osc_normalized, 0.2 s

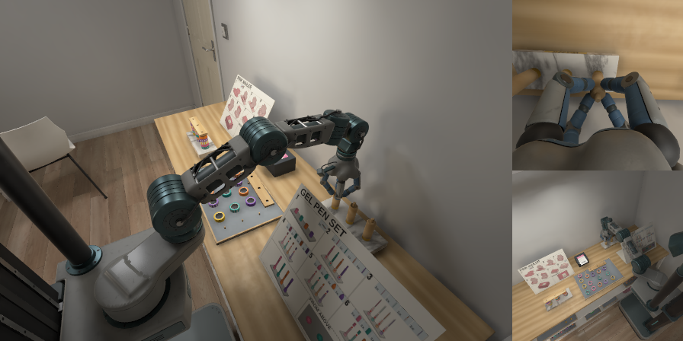R 738 65 107, 0 0 -100, 68 74 0, 21, tips 0 -20 156, 20 0 156, 0 20 157, -20 0 156. Base. Camera 217 -404 757, 31 71 -64, 89 -45 -5

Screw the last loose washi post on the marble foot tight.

[0.000, 0.000, 0.000, 0.003, 0.007, -0.714, 0.92, 0.000, 0.000, 0.000, 0.000, 0.000, 0.000, 0.000, 0.000, 0.000, 0.000, 0.000, 0.000, 0.000, 0.000, 0.000]
